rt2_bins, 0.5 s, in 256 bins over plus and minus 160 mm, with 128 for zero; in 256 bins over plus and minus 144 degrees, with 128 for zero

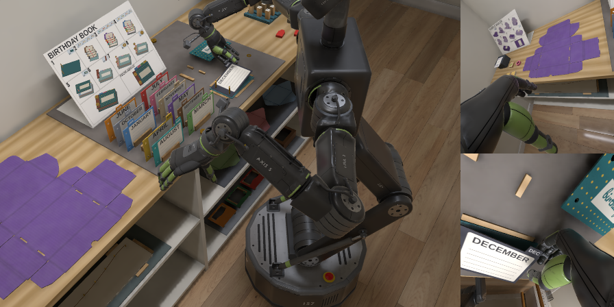R 305 -431 853, -81 45 -38, 10 -53 -84, 15, tips 15 32 125, 22 62 125, 5 62 125, -12 63 121, -28 64 109. L 402 390 1098, 0 0 -100, -100 0 0, 96, tips 15 12 123, 21 -106 124, 4 -106 125, -13 -107 122, -28 -104 102. Base. Camera 274 1145 1990, 2 -69 -73, -100 -2 -2

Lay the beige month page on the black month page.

0 127 115 157 122 114 130 214 128 128 128 127 127 129 128 128 128 128 128 128 128 128 128 128 128 128 128 128 128 0 128 128 128 128 128 128 128 128 128 128 128 128 128 128 128 128 128 128
